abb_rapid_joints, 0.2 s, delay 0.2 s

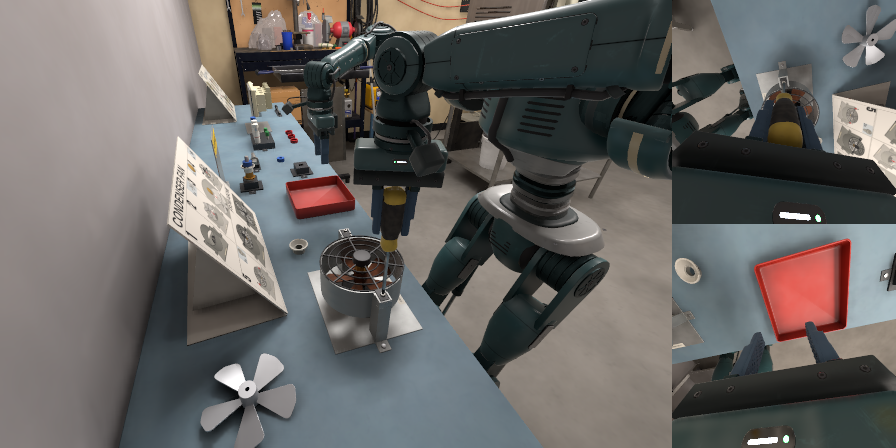R joints 116 68 -123 111 -85 79 40, 411 -343 181, -1 -1 -100, -2 -100 1, 58. L joints 116 35 -111 103 -71 81 128, 445 141 257, 0 1 -100, 91 -41 0, 30. Torso joints 445. Base. Camera 637 464 508, -26 -79 -56, -95 32 0
T_ROB_R: MoveAbsJ [116.1,68.4,-123.3,110.8,-84.5,79.1,40.2], vmax, fine, tool0;
T_ROB_R: g_MoveTo 58.2;
T_ROB_L: MoveAbsJ [115.5,35.3,-110.5,103.2,-71.4,81.3,128.5], vmax, fine, tool0;
T_ROB_L: g_MoveTo 29.7;
Set_torso [444.7];
Set_base [0.0,0.0,0.0];

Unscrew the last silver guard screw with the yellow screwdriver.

T_ROB_R: MoveAbsJ [116.2,68.4,-123.3,110.9,-84.5,79.2,40.3], vmax, fine, tool0;
T_ROB_L: MoveAbsJ [116.1,35.5,-110.0,103.3,-70.9,82.0,127.7], vmax, fine, tool0;
T_ROB_L: g_MoveTo 0.0;
Set_base [0.0,0.1,0.0];
